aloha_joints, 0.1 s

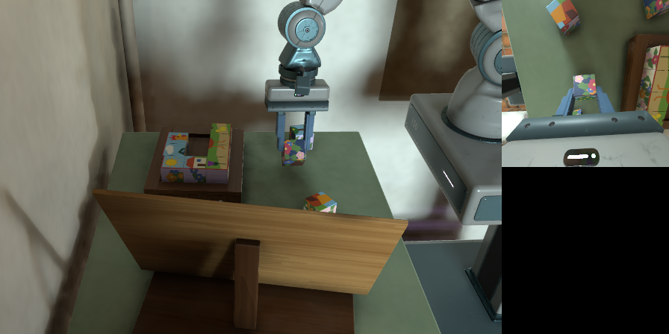R joints 14 25 21 125 0 30 -86, 459 63 64, 1 15 -99, 100 2 1, 39. Torso joints 400. Camera 614 897 612, -7 -81 -58, -100 7 3
[0.236, 0.428, 0.363, 2.188, -0.005, 0.529, -1.493, 0.35, 0.400]

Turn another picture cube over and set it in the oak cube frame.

[-0.028, 0.421, 0.170, 2.154, -0.173, 0.578, -1.149, 0.26, 0.400]
